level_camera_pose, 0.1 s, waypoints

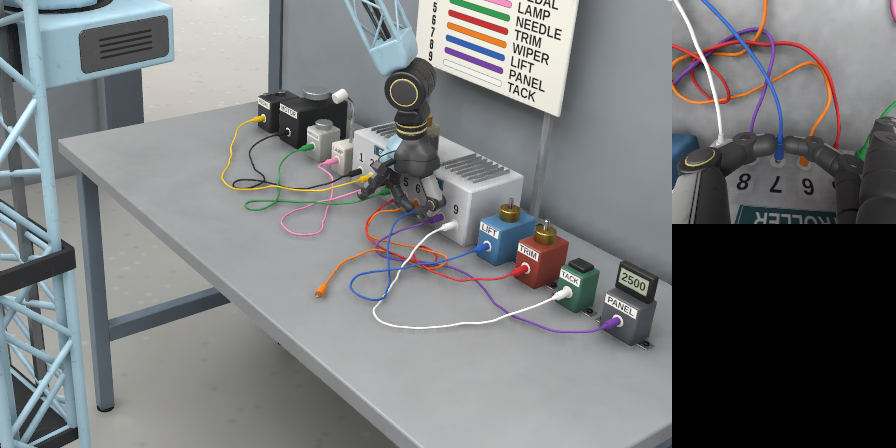R 192 824 1695, 10 99 7, -64 1 77, 6, tips 0 -20 157, 30 119 162, 0 9 159, -30 126 156. Camera 866, 2 45 89, 100 -4 0
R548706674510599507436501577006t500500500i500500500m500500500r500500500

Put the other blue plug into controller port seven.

R548706674510599507437501578000t500508496i500505495m500481486r500501499
